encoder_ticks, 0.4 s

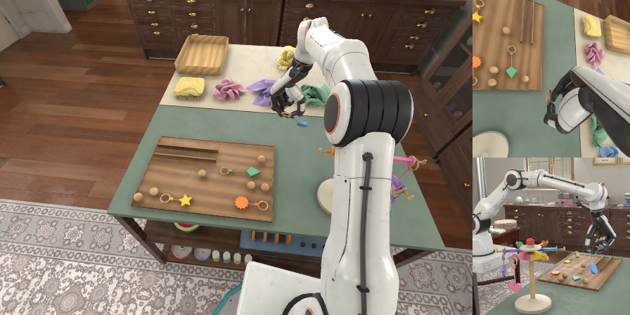R joints -11 43 62 -16 83 -81, 704 135 988, -20 -43 -88, 37 80 -47, 0, tips 24 53 154, 26 80 156, 9 64 88, -14 62 79, -32 59 72. Torso joints 523. Base. Camera 15 176 1587, 60 15 -79, 25 -97 0
1923,2537,2752,1862,2995,1131,0,24,53,154,26,80,156,9,64,88,-14,62,79,-32,59,72,523,0,0,2048

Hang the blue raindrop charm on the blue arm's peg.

2051,2592,2618,1938,3272,660,0,26,66,148,28,67,149,9,64,88,-15,62,79,-31,59,72,523,0,0,2048
